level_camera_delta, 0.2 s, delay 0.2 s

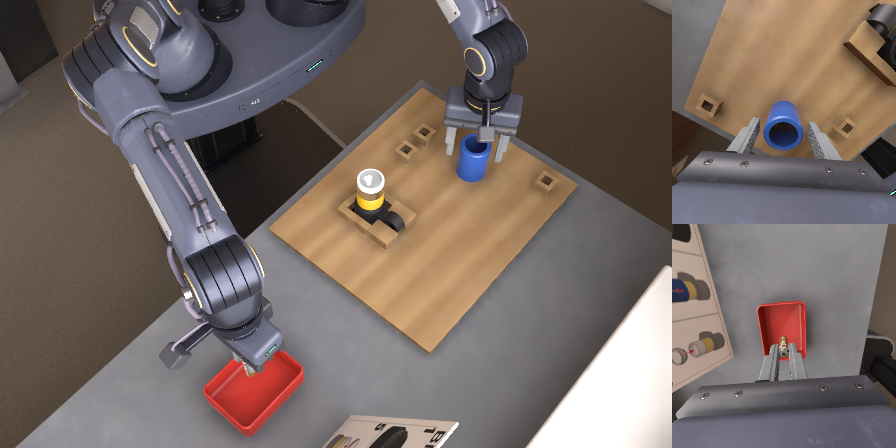R -136 979 422, 0 100 0, -75 0 66, 13. L 206 1027 802, 0 100 0, -98 0 20, 68. Base. Camera 1844, -2 84 54, 100 2 0

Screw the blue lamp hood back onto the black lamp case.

R500500500500500500495 L500500500500500500472 B500500500
